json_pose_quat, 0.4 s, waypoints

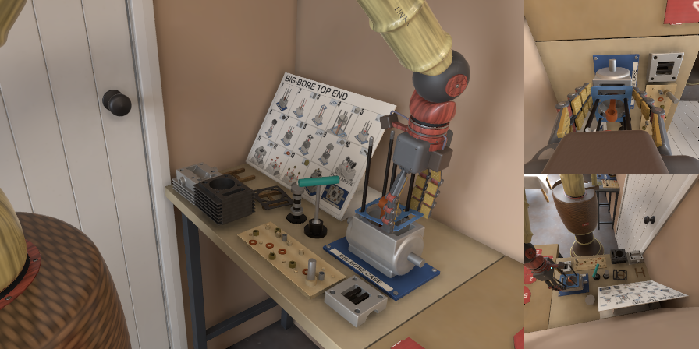R 669 -295 133, 11 9 -99, -95 29 -8, 83. Base. Camera -58 -507 562, 71 55 -44, 61 -79 0
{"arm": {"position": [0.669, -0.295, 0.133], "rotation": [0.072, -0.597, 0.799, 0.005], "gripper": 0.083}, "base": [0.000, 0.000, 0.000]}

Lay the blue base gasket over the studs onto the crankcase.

{"arm": {"position": [0.670, -0.298, 0.129], "rotation": [0.073, -0.598, 0.798, 0.008], "gripper": 0.077}}
